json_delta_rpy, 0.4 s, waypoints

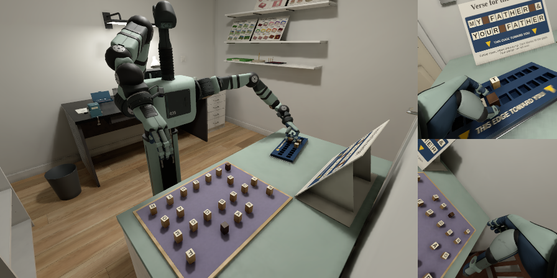R 483 -291 303, 0 0 -100, 100 0 0, 81, tips 13 -10 103, 18 89 104, 3 90 105, -11 90 102. L 474 532 33, 12 -55 -82, -98 -21 0, 11, tips 13 -23 104, 13 -55 105, 6 -38 53, -8 -36 47. Base. Camera 924 -498 561, -67 59 -45, 66 75 -1

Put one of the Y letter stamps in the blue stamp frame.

{"right": {"position": {"x": 0.0, "y": 0.0, "z": 0.2}}, "left": {"position": {"x": 1.5, "y": -10.3, "z": 32.8}, "rotation": {"roll": 0.0, "pitch": -0.1, "yaw": 0.0}, "grip": 0.20, "thumb": {"thumb_x": -0.1, "thumb_y": 3.5, "thumb_z": 0.0}, "index": {"index_x": 0.0, "index_y": -3.3, "index_z": 0.0}, "middle": {"middle_x": 0.0, "middle_y": 1.0, "middle_z": 5.0}, "ring": {"ring_x": 0.0, "ring_y": 1.7, "ring_z": 4.7}}}
